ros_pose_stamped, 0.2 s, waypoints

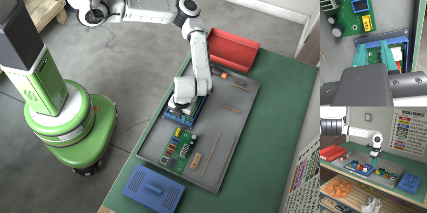R 703 -157 88, -1 -1 -100, -97 22 0, 28. Base. Camera 770 -751 1187, -13 49 -86, 97 24 -1
pose: {position: {x: 0.7028, y: -0.1567, z: 0.0883}, orientation: {x: 0.623, y: -0.783, z: 0.000, w: 0.004}}
gripper: {position: 0.0277}
base: {forward: 0.0000, left: 0.0000, turn_left: 0.000}

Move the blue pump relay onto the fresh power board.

pose: {position: {x: 0.6989, y: -0.1022, z: 0.0892}, orientation: {x: 0.625, y: -0.780, z: 0.000, w: 0.004}}
gripper: {position: 0.0370}
base: {forward: 0.0002, left: -0.0002, turn_left: -0.001}
